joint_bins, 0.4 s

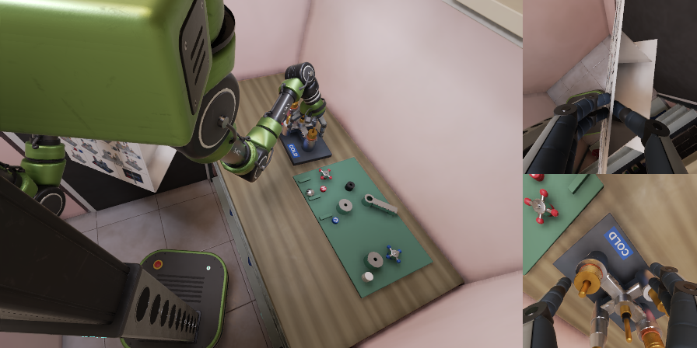R joints 26 23 86 -39 -96 -113, 533 -520 968, -1 0 -100, 21 98 0, 110, tips 0 -64 146, 12 63 148, -12 63 147. L joints -8 -4 142 -5 -103 160, 406 223 1072, -4 29 -96, 94 -32 -13, 0, tips 0 7 144, 12 -6 146, -12 -7 146. Torso joints 702. Base. Camera -175 -321 1671, 56 -4 -82, 5 -100 8

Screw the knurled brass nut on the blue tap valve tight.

132 129 125 129 131 126 184 128 135 129 128 122 128 128 122 128 128 128 128 128 128 128 0 128 128 128 128 128 128 128 128 128 128 128 128 128
